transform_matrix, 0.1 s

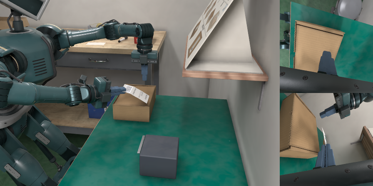R 471 -81 141, 69 70 -15, 23 -1 97, 0. L 534 104 130, 0 -1 -100, 100 0 0, 0. Base. Camera 698 -1086 568, -14 91 -39, 99 15 -1
right matrix: -0.683 0.226 0.694 0.471 0.711 -0.013 0.704 -0.081 0.168 0.974 -0.152 0.141; gripper: 0.000
left matrix: 0.001 1.000 0.005 0.534 1.000 -0.001 -0.009 0.104 -0.009 0.005 -1.000 0.130; gripper: 0.000
base: 0.000 0.000 0.000

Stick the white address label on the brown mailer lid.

right matrix: -0.687 0.204 0.698 0.459 0.711 -0.011 0.703 -0.037 0.151 0.979 -0.138 0.140
left matrix: 0.001 1.000 0.004 0.534 1.000 -0.001 -0.009 0.104 -0.009 0.004 -1.000 0.130
